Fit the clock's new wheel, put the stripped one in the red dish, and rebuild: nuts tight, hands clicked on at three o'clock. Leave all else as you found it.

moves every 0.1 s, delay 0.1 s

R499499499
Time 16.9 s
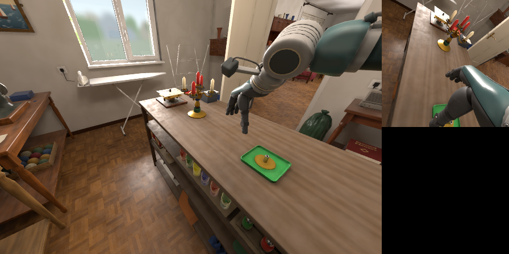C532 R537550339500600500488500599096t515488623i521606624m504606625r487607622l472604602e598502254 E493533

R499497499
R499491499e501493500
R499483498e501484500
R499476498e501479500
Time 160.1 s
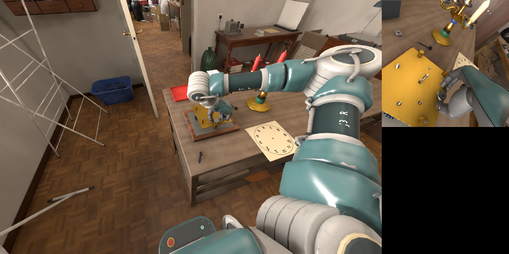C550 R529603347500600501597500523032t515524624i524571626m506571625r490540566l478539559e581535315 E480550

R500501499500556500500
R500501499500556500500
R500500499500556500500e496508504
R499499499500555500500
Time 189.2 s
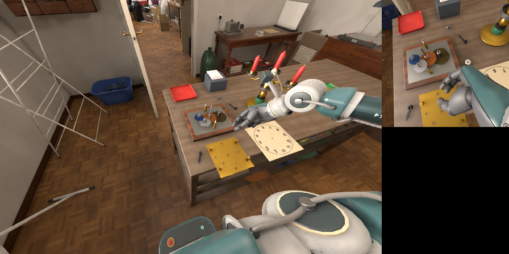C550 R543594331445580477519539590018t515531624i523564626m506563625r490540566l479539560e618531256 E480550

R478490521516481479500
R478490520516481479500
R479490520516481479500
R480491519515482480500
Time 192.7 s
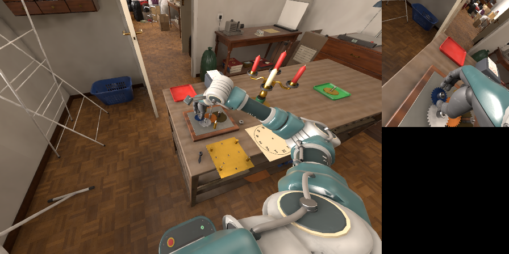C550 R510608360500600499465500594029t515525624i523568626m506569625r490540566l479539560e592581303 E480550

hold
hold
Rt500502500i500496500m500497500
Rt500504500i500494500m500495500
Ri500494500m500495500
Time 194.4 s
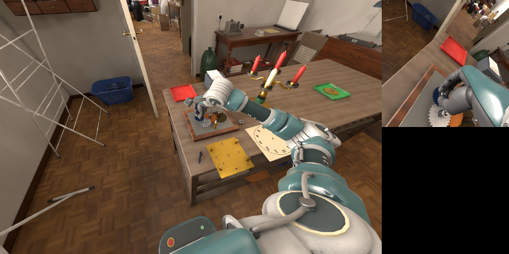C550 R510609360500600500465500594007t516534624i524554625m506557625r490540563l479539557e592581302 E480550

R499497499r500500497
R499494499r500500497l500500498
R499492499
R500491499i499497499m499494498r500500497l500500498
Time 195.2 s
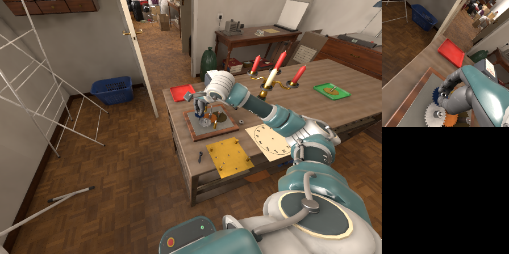C550 R510603360499600500465500594007t516534624i524554625m506557626r491540558l479540552e591580304 E480550

R499480498
R499482498r500501499l500501499
R500488498
hold
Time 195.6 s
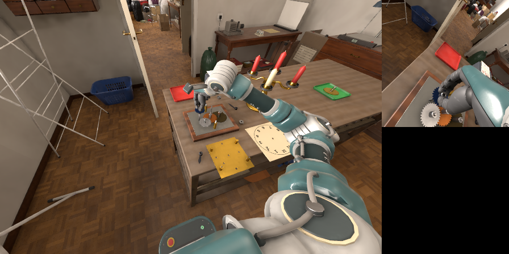C550 R510595360499600500465500594007t516534624i524554625m506557626r490541557l478541551e590577306 E480550

Rr500502499
R499499499
R498498501
R491494510500501499500
R483491520500503499500
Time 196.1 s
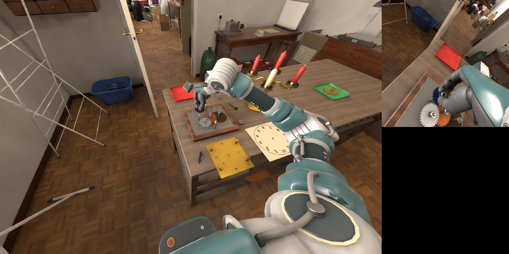C550 R510595360499600500465500594007t516534624i524554625m506557626r490543556l478542551e590577307 E480550

R473493530501503500500
R468499537501503500500
R468509538501503500500e460508519
R470518536501504500500
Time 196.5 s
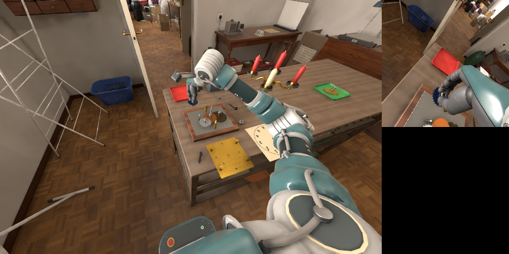C550 R500593372500600500469500595007t516534624i524554625m506557626r490543556l478542551e576578316 E480550

R474528531501503500500
R478531526501503500500
R485530517
R491523510
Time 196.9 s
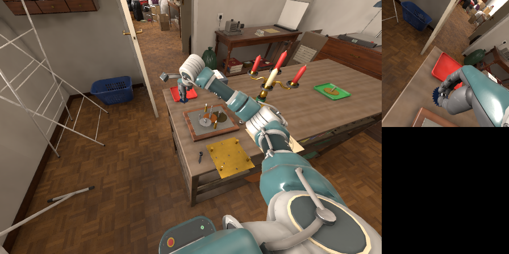C550 R489605387501600499474501597007t516534624i524554625m506557626r490543556l478542551e561582320 E480550

R496516504501501500500
R499512500
R500509499
R500507499
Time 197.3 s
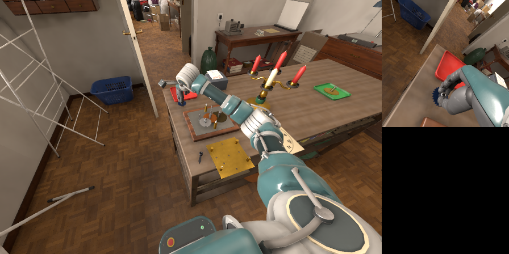C550 R487611389501600500475500597007t516534624i524554625m506557626r490543556l478542551e560584320 E480550

R499505499
R499505499
hold
R500501498t500506498i499497499m500496498
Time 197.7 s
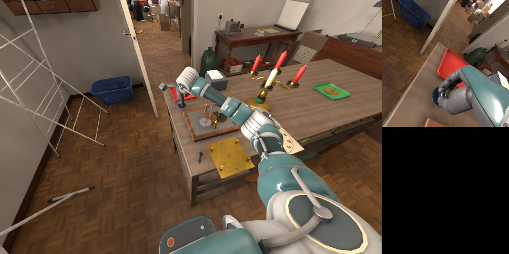C550 R487615390501600500475500597007t516534624i524554625m506557626r490543556l478542551e560585319 E480550

Rt500502500i500499500m500499500
Rt500499500i500501500m500501500
Rt500499500i500501500m500501500
Rt500498500i500502500m500502500
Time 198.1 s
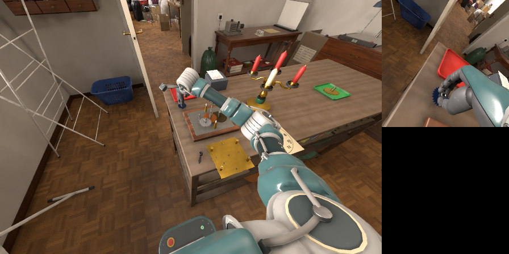C550 R487615389501600500475500597008t516532624i524554625m506558626r490543556l478542551e560586319 E480550

Rt500498500i500503500m500503500
Rt500495500i500508500m500508500r500499501l500499501
Rt500491500i500514500m500511500r500499502
R499499499t500494500r500498506l501498505
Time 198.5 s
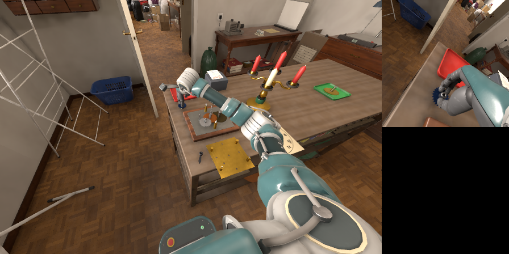C550 R487615389501600500475500597015t515530624i524558625m506562626r490543556l478541551e560586319 E480550

Rr500499504l501499504
hold
Rr500498503l500500502
R500498499r500498503
R500494498r500499503l500500502
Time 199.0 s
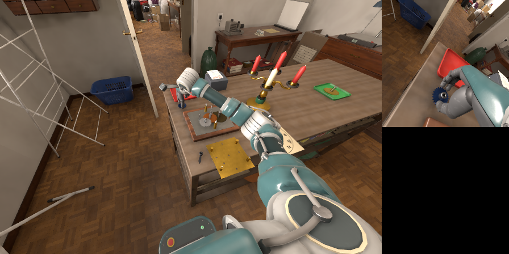C550 R487615389501600500475500597032t515523624i524570625m506570626r490541562l479540556e560585319 E480550

R499490498r500500502l500500502
R499487499e498499501
R499488499r500501501l500500502
R499493499r500501501
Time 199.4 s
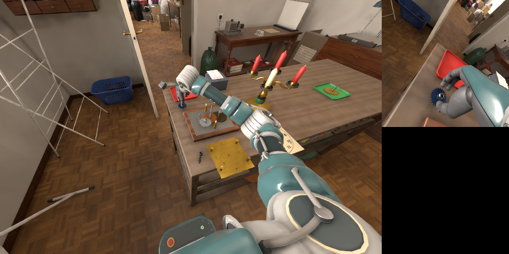C550 R487611389501600500475500597032t515523624i524570625m506570626r490539565l478539558e560585320 E480550

hold
R500499499
hold
R500498497500502500500m500499499
R504492492500512500500t500504500i499498500m500497499l501500499
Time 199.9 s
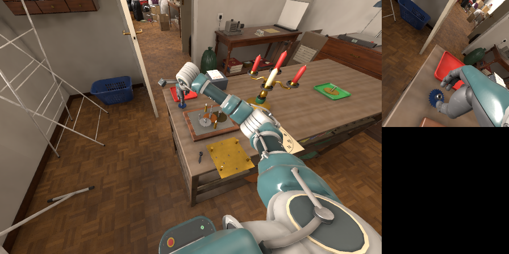C550 R487610389501600500475500597032t515523624i524570625m506570626r490540566l478540560e560584320 E480550

R509485486501522500500t500501500i500499500m500499500l501500500
R513481481501528500500t500503500i500498500m500498500e501492503
R516483479500530500500t500499500i501500500m501500500e504483505
R517484479499530500500i500501500e506474507
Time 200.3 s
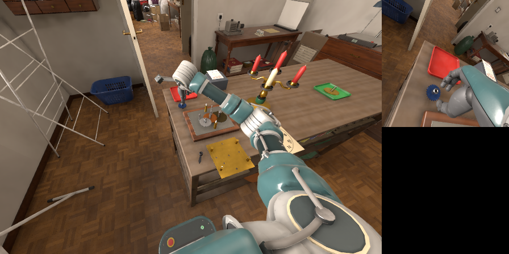C550 R492604384500600501507499600027t515526624i524568625m506568625r490540566l479540559e561580321 E480550

R518486478499530500500i500501500m500501500e506471507
R518489477500530500500e505472506
R519493476500530499500e504473505
R519496475499530500500e507466504
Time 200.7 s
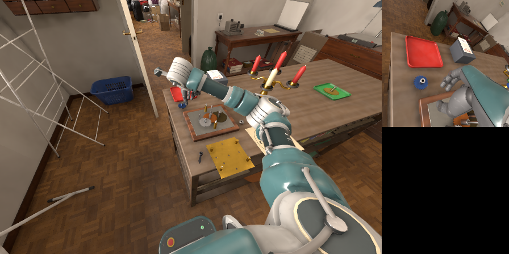C550 R498599376500600501544499590029t515525624i524569625m506569625r490540566l479540559e563572323 E480550

R519497475499530500500e507452504
R520498475499531500500
R521498474499531499500
R521499475499531500500e503453497
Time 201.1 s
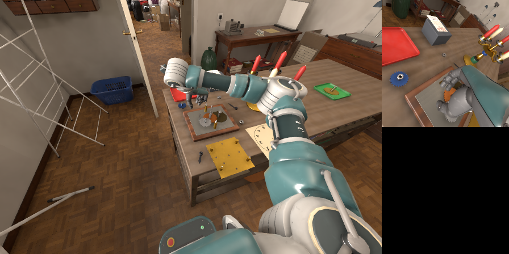C550 R507598365500600501581500558029t515525624i524569625m506569625r490540566l479540559e566550325 E480550

R521498475499530500500e504459495
R519499476499528500500e503471495
R516499480499524500500e502482496
R509499488499515500500e503490497
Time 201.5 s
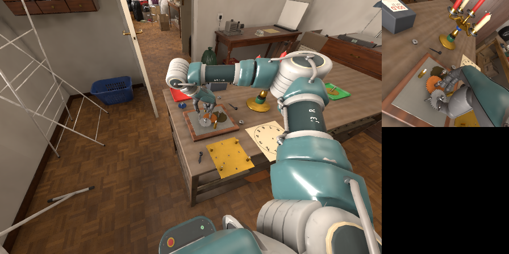C550 R515598356500600501597500525029t515525624i524569625m506569625r490540566l479540559e567539323 E480550

hold
hold
R499499498
R500501498
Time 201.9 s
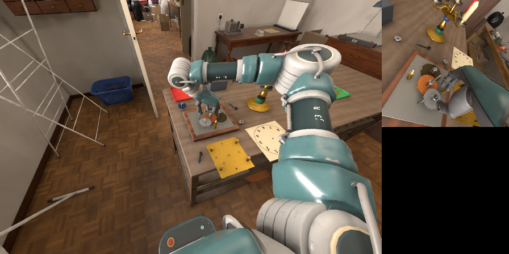C550 R517598354500600501599500512029t515525624i524569625m506569625r490540566l479540559e567536322 E480550

R500511498e500500500
R501520499e496498501
R500521499e495495501
R500517499e494495501
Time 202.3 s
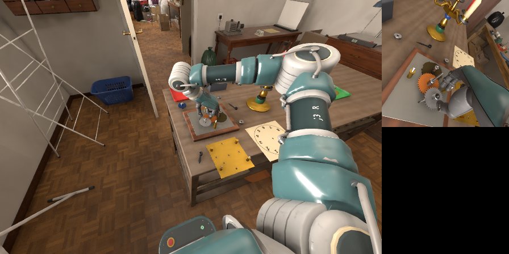C550 R517602353500600500599500512029t515525624i524569625m506569625r490540566l479540559e566536323 E480550

R500514498e496499501
R499512498
R499507498
hold
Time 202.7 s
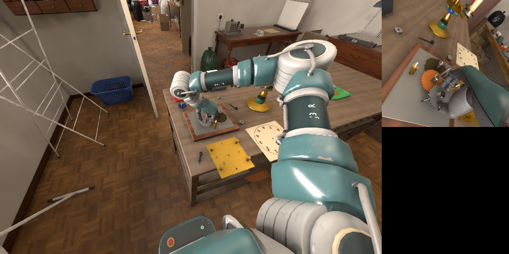C550 R518609353500600500599500512029t515525624i524569625m506569625r490540566l479540559e565535323 E480550

hold
Rt500504500i500495500m500495500
R500500499
Rt500504500i500495500m500495500
Rt500504500i500495500m500495500
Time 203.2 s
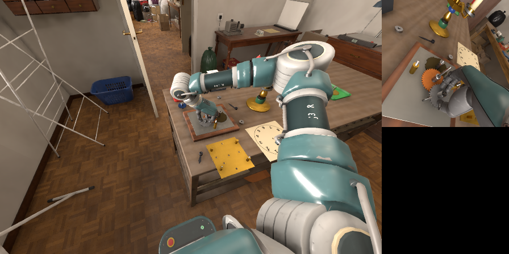C550 R518610353500600500599500512022t515528624i524565625m506565625r490540566l479540559e565536323 E480550

Rt500504500i500495500m500495500
Ri500495500m500495500
Rt499504500i500495500m500495500
Rt499504500i500495500m500495500
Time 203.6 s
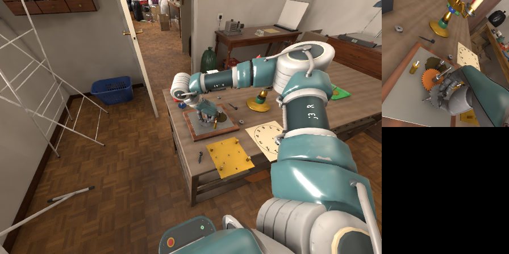C550 R518610353500600500599500512013t516532624i524560625m506559625r490540566l479540559e565536323 E480550

Rt500502500i500494500m500495500
Rt500503499i499498499m500499499
Rt501507498i498497498m500498498r500500499l500500499
Rt501511496i498496497m500496497r500500497l500500497
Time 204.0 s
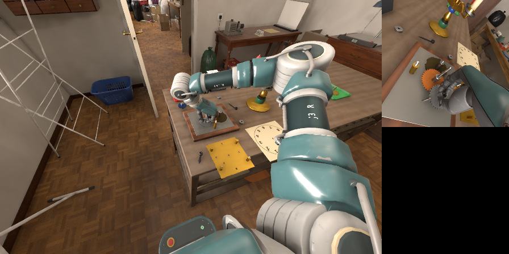C550 R518609353500600500599500512009t515532625i525556626m506556626r490540566l479540559e565536323 E480550

Ri499496498
Rt501510497i499495498r500500497l501500497
R499497499r500500497
R499494499l500500498
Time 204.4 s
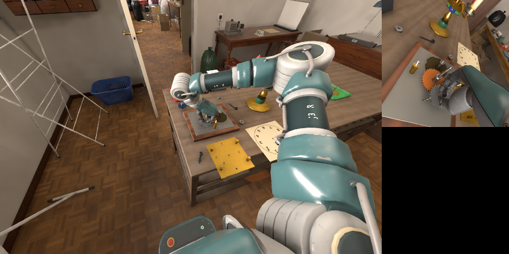C550 R518610353500600500599500512007t515534624i524557625m506556625r490540563l479540556e565536323 E480550

R499492499r500500497l500500498
R499491498e500491498
R499488498r500501497l500501498e498486497
R499484499e497485497
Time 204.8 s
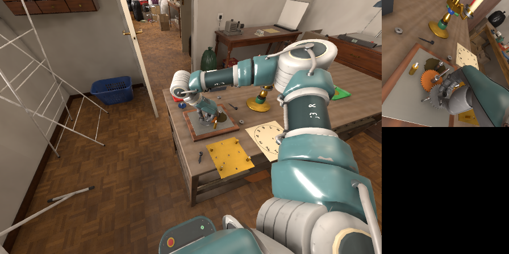C550 R518607353500600500599500512007t515534624i524557625m506556625r491540559l479540554e565534323 E480550

R500481499e500489497
R500479499m499495498r499501498l500501498e502489496
R500478499e500489496
R499478499e498484495
